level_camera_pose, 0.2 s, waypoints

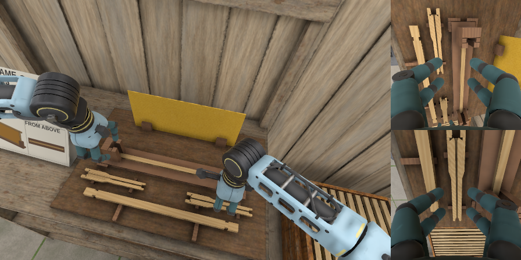R 125 575 214, 0 100 0, 22 0 98, 35, tips 19 -25 131, 19 25 131, -19 25 131, -19 -25 131. L -212 477 314, 5 98 22, 22 -22 95, 40, tips 19 28 131, 19 -28 131, -19 -28 131, -19 28 131. Base. Camera 679, 6 78 62, 100 -7 0
R531644304500600500522500598035t500500500i500500500m500500500r500500500 L447619328505598522522478595040t500500500i500500500m500500500r500500500 B500500500

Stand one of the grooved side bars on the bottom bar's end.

R531652304500600500522500598035t500501500 L443619323505598522522478595040
